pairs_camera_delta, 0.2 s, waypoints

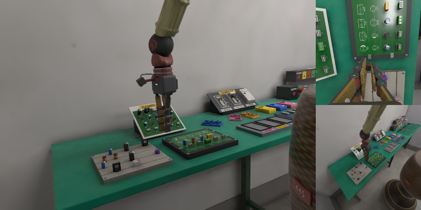R 30 74 775, 7 98 20, 43 15 -89, 9. Base. Camera 1111, -7 -98 -20

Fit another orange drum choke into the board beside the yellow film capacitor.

position x=+52 y=-5 z=+6 rotation rx=+0.0 ry=+0.5 rz=-0.1 grip=-1 | base forward=+0 left=+0 turn_left=+0.0
